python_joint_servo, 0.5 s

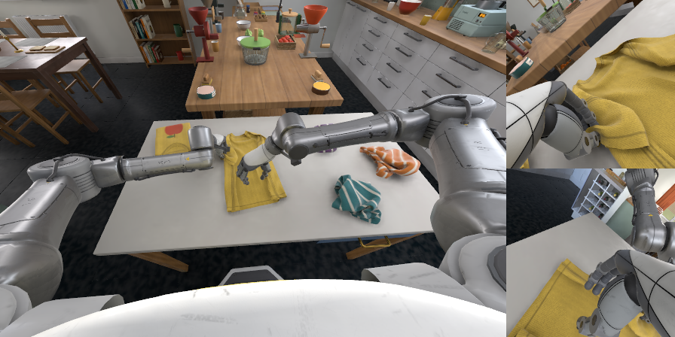R joints 69 54 -83 127 80 -42 -11, 474 -43 887, 0 0 -100, -11 99 0, 43, tips 14 21 134, 25 80 136, 7 81 135, -11 81 131. L joints 55 42 -77 103 27 -62 74, 666 91 817, 1 -1 -100, -98 22 -1, 1, tips 18 -44 132, 24 -61 134, 6 -62 134, -11 -60 132. Torso joints 723. Base. Camera 129 -7 1413, 60 -5 -80, -9 -100 0
right.servo_j([1.200, 0.947, -1.444, 2.223, 1.401, -0.730, -0.198])
right.gripper.move(0.043)
right.move_thumb(0.014, 0.021, 0.134)
right.move_index(0.025, 0.080, 0.136)
right.move_middle(0.007, 0.081, 0.135)
right.move_ring(-0.011, 0.081, 0.131)
left.servo_j([0.962, 0.734, -1.341, 1.805, 0.472, -1.088, 1.285])
left.gripper.move(0.001)
left.move_thumb(0.018, -0.044, 0.132)
left.move_index(0.024, -0.061, 0.134)
left.move_middle(0.006, -0.062, 0.134)
left.move_ring(-0.011, -0.060, 0.132)
torso.move(0.723)
base.move(0.000, 0.000, 0.000)

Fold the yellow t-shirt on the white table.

right.servo_j([1.200, 0.948, -1.444, 2.225, 1.399, -0.730, -0.196])
right.move_thumb(0.013, 0.021, 0.134)
right.move_index(0.025, 0.081, 0.136)
left.servo_j([0.990, 0.758, -1.345, 1.822, 0.527, -1.057, 1.215])
left.gripper.move(0.000)
left.move_thumb(0.018, -0.055, 0.128)
left.move_index(0.023, -0.054, 0.132)
left.move_middle(0.006, -0.059, 0.133)
left.move_ring(-0.011, -0.059, 0.132)
